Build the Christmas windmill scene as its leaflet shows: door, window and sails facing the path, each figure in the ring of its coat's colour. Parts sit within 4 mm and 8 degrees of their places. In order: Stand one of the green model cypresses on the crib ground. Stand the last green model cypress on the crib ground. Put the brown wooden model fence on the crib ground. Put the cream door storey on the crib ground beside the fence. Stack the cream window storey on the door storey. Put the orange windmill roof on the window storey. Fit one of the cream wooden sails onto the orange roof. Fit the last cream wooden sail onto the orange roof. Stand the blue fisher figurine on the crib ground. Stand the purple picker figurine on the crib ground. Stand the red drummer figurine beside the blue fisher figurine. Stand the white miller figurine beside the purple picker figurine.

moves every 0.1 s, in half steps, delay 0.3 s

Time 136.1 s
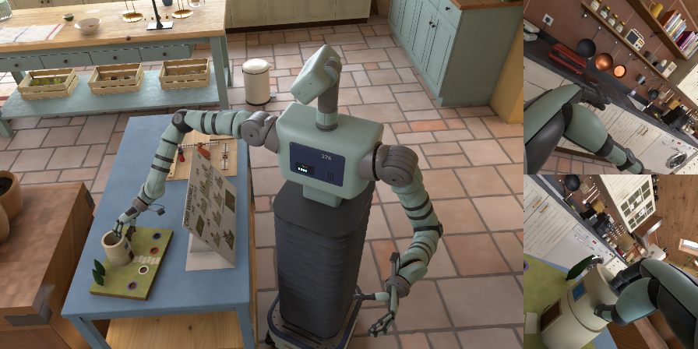C543 R352793485465587466438451439015t513525605i517552605m504552606e414718557 L551750377402510480480502598081t513510603i518411604m503411605e625778465

hold
hold
Ri500501500
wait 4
R503496501
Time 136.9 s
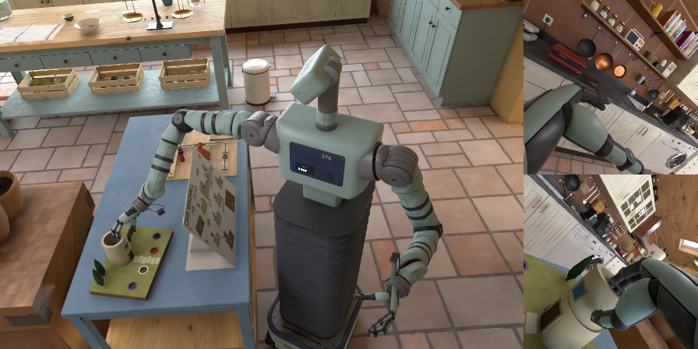C543 R352793485465587466438451439030t513518605i517561605m504560606e414718557 L551750377402510480480502598081t513510603i518411604m503411605e625778465

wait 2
R503478501
R500462500
R497450499
R497440499
R500426500
R504412500
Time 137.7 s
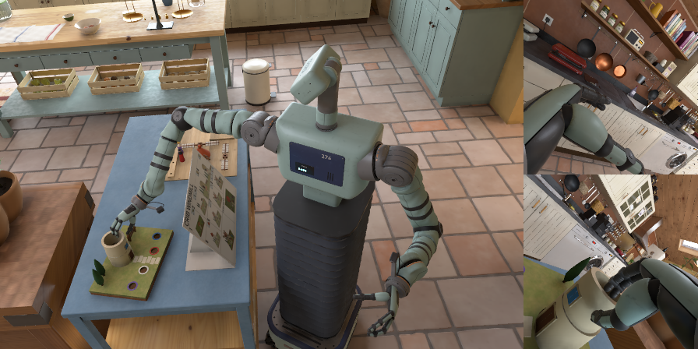C543 R351790485465587466438451439030t513518605i517561605m504560606e414715558 L551750377402510480480502598081t513510603i518411604m503411605e625778465

R506408500
R506414500500500500500
R504434500
R504456499
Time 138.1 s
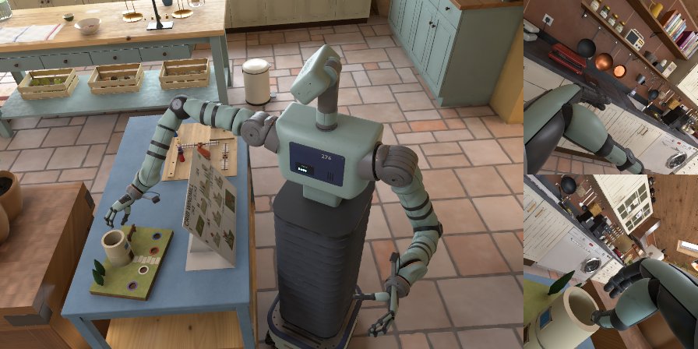C543 R351772485465587466438451439030t513518605i517561605m504560606e416697560 L551750377402510480480502598081t513510603i518411604m503411605e625778465

R501476497
R500490500
hold
hold
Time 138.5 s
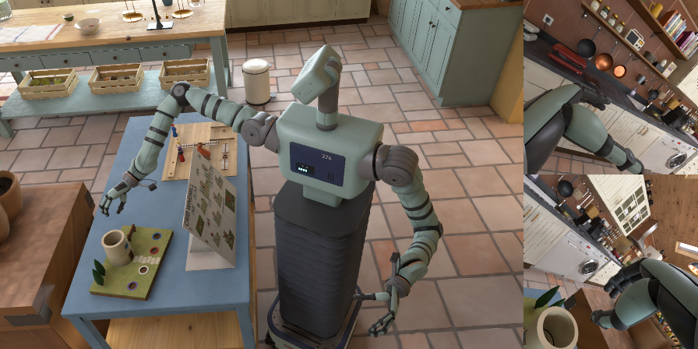C543 R352760485465587466438451439030t513518605i517561605m504560606e418690560 L551750377402509480480502598081t513510603i518411604m503411605e625778465

R502496499
R494490485498496505500
R475474458496488517500
R453458433493480531500
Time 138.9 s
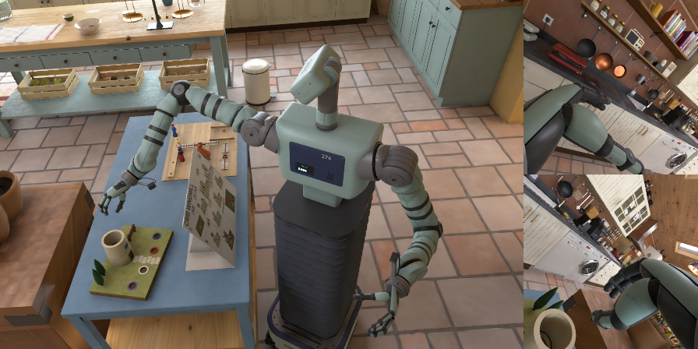C543 R352759485465587466438451439030t513518605i517561605m504560606e418690560 L551750377402510480480502598081t513510603i518411604m503411605e625778465

R437452430492482540500
R431460449494490539500e481588477
R444472472496498529500e488576481 Le500500500
R467486491498502516500e495544487
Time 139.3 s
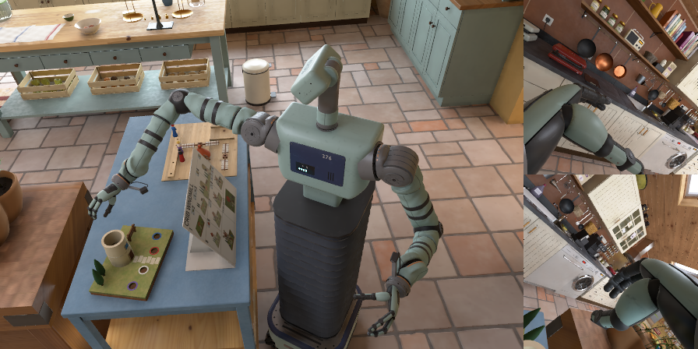C543 R343753474455579459453440435030t513518605i517561605m504560606e416697558 L551750377402510480480502598081t513510603i518411604m503411605e625778465

R489490500498502507500
hold
hold
hold
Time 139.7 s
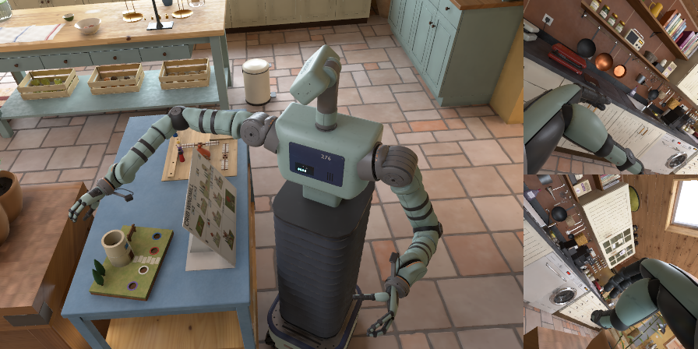C543 R332748469443570456466432436030t513518605i517561605m504560606e413712554 L550750377402510480480502598081t513510603i518411604m503411605e625778465

L490490497t500497501i500503501m500503500
L476482492t500492502i500505501
L458474486500498494500t500498501i500502501m500502500
L442470482499496485500t500495500i500505500m500505500
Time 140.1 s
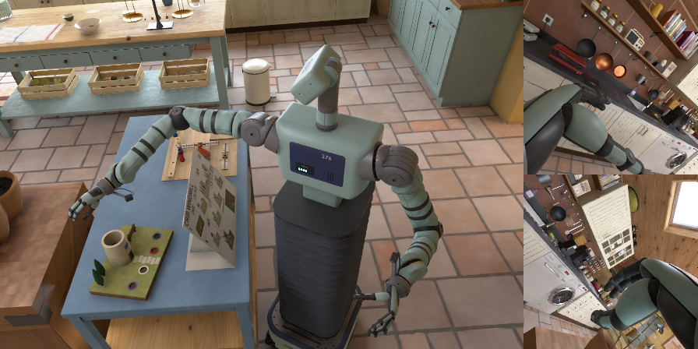C543 R332748469443569456466431436030t513518605i517561605m504560606e412712554 L550749377402509480480502598081t513510603i518411604m503411605e624779464

L432472479498494477500t500496500i500505500m500505500
L429478478498494473500t500495500m500507500
L438484479498496473500t500495500i500504500m500505500
L450490483497496475500t500496500i500505500m500505500
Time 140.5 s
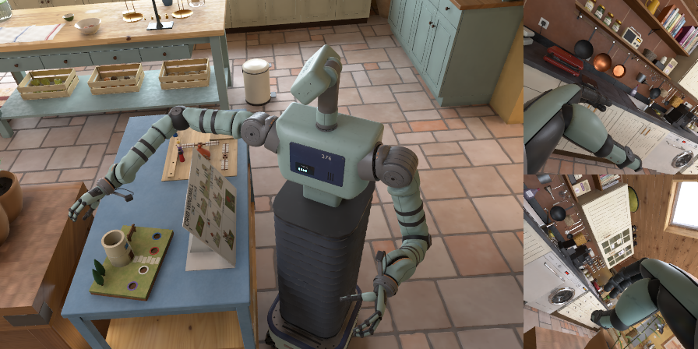C543 R332748469442569456466431436030t513518605i517561605m504560606e412712554 L537744373404519478478506597074t513503605i518418606m503416605e609782453

L468496489497498482500t500496500m500505500
L483498494499498487500t500495500m500502500
L493496498t501482500i500510501m500506500
L500498500499500498500t500497500i500502500m500502500
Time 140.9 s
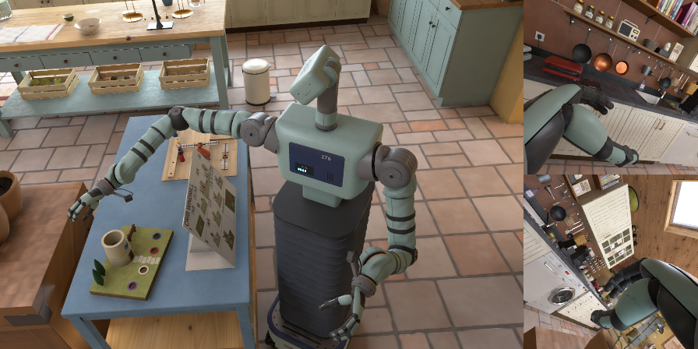C543 R332748469443569456466431436030t513518605i517561605m504560606e413712554 L525743368410536475477512597063t513498605i518424605m504422605e597781443

R504496500 Lt500503500i500499500
hold
hold
hold
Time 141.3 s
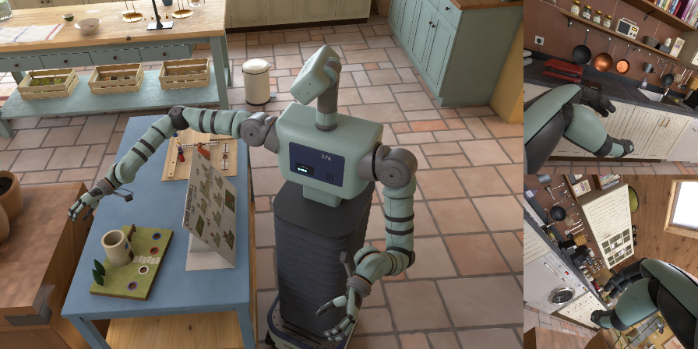C543 R332748469443569456466431436030t513518605i517561605m504560606e413712554 L524743368411539474477513597049t513489605i518429606m504426605e596780441

L505496502
L507494502
hold
hold
L503498501
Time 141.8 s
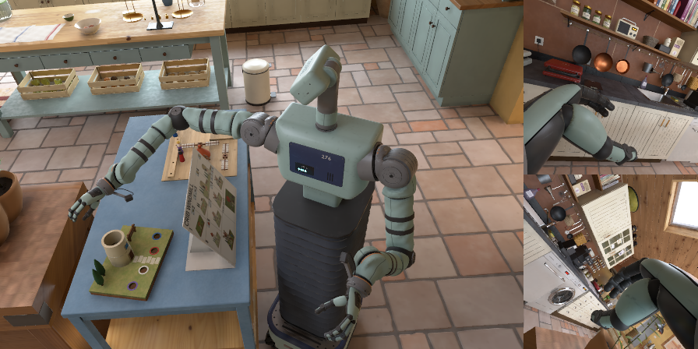C543 R332748469443569456466431436030t513518605i517561605m504560606e413712554 L524743368411538474477513597058t513496605i518425606m504426605e596780441

hold
B500500499
B500499496
B500499492
B500499488
B499498486
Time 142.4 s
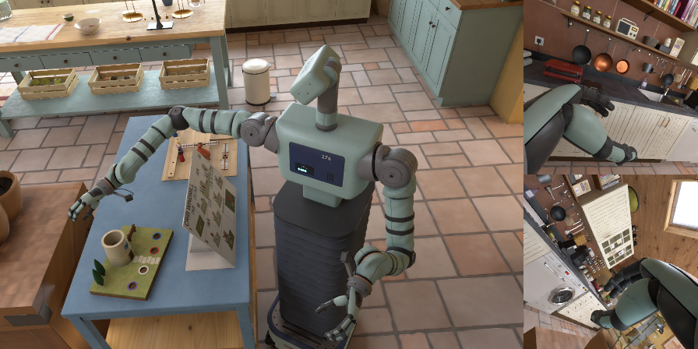C543 R332748469442569456466431436030t513518605i517561605m504560606e413712554 L524743368411538474477513597058t513496605i518425606m504426605e596780441

B499498486
B499498488
B500499491
B500500495
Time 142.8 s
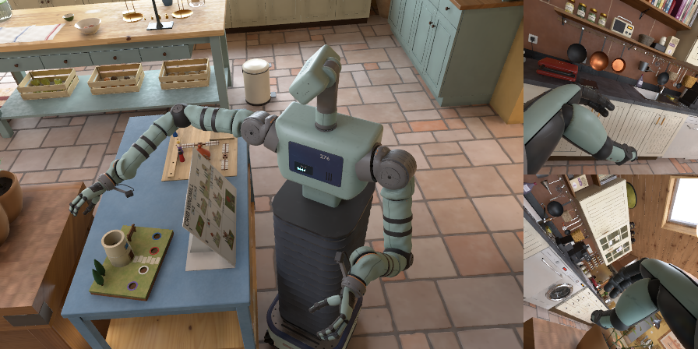C543 R330748477441569459463431437030t513518605i517561605m504560606e414712560 L518743369410538478481513597058t513496605i518425606m504426605e592780439

hold
hold
hold
hold
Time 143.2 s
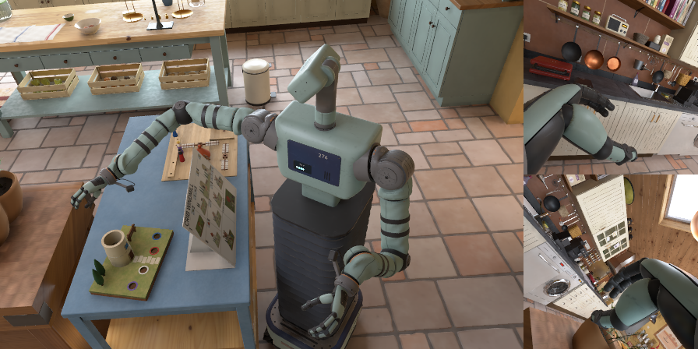C543 R329748483440569460462431438030t513518605i517561605m504560606e415712562 L515743370410538480483513598058t513496605i518425606m504426605e591780439

hold
hold
hold
hold
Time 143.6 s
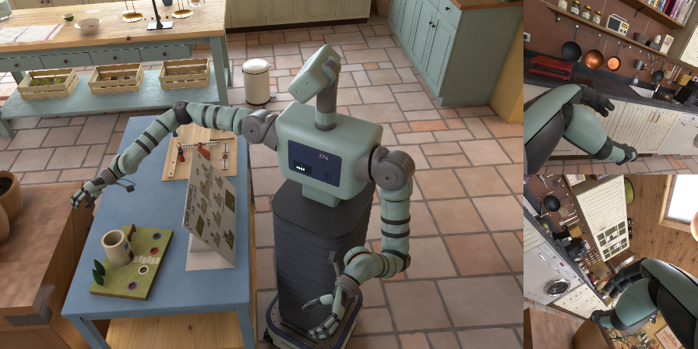C543 R330748483440569460462431438030t513518605i517561605m504560606e415712563 L515743370410538480483513598058t513496605i518425606m504426605e591780439

hold
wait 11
B500500499
B499500495
B498499490
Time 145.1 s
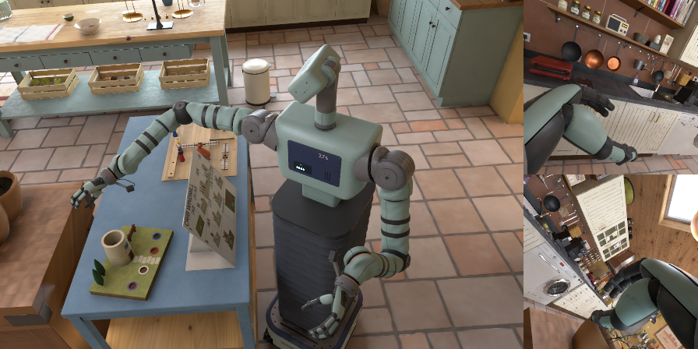C543 R330748483440569460462431438030t513518605i517561605m504560606e415712563 L515743370410538480483513598058t513496605i518425606m504426605e591780439

B498499488
B498499487
B498499488
B499500490
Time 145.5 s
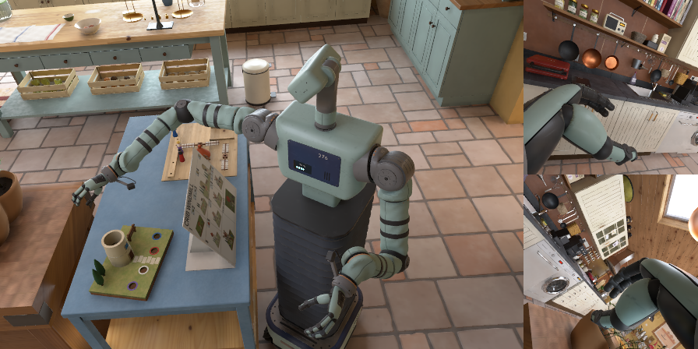C543 R329748489439569462460431439030t513518605i517561605m504560606e417712566 L511743371409538482486513598058t513496605i518425606m504426605e590780438

hold
hold
hold
hold
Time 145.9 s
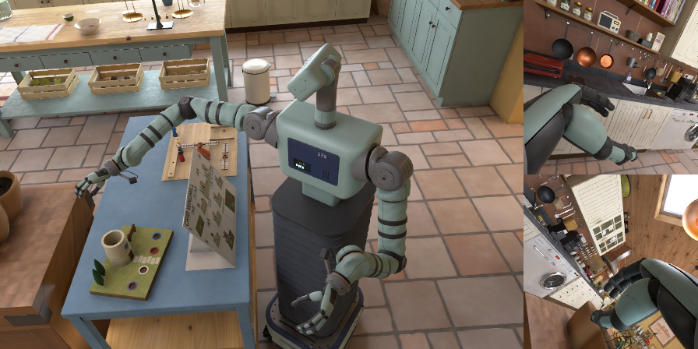C543 R329748495438569463459431440030t513518605i517561605m504560606e419712570 L508743373409538484489513599058t513496605i518425606m504426605e588780437

hold
hold
hold
hold
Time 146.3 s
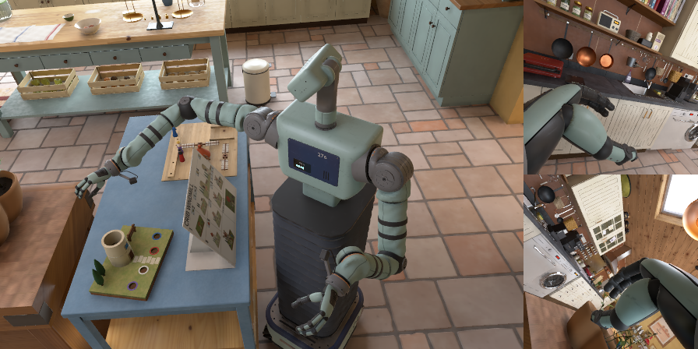C543 R329748495438569463459431440030t513518605i517561605m504560606e419712570 L508743373409538484488513599058t513496605i518425606m504426605e588780437

hold
hold
hold
hold
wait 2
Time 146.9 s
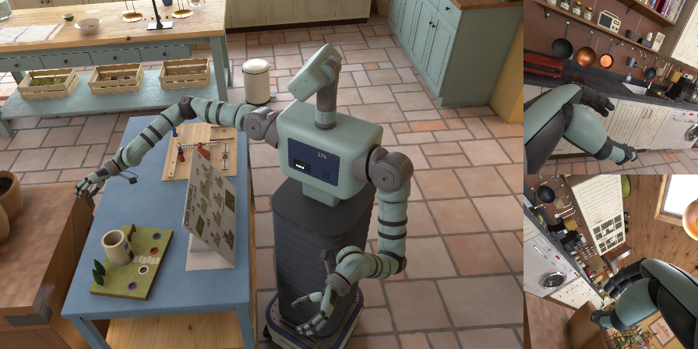C543 R329748495438569463459431440030t513518605i517561605m504560606e419712570 L508743373409538484488513599058t513496605i518425606m504426605e588780437

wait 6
B499500498
B493503488
B483508472
B473513456
B467516446
B466516444
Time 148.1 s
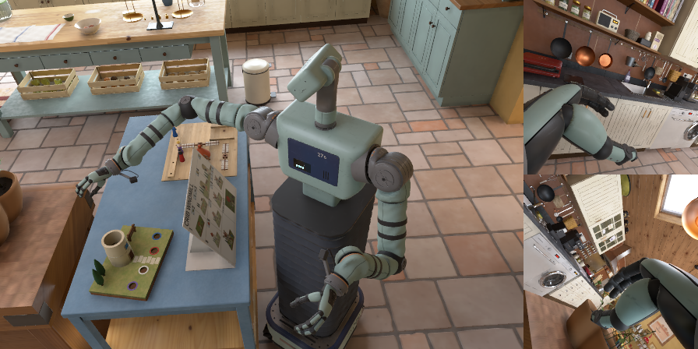C543 R329749501437570465457432441030t513518605i517561605m504560606e425711578 L505743374409539487491512599058t513496605i518425606m504426605e588780437

B470515449
B477511461
B488506479
B497501492
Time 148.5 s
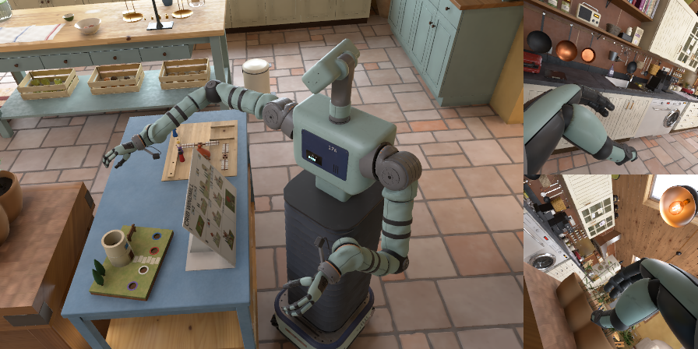C543 R345747539432569474450431448030t513518605i517561605m504560606e446710598 L501742388408538500505513599058t513496605i518425606m504426605e590780437

B501499493
B502498487
B502497479
B502497472
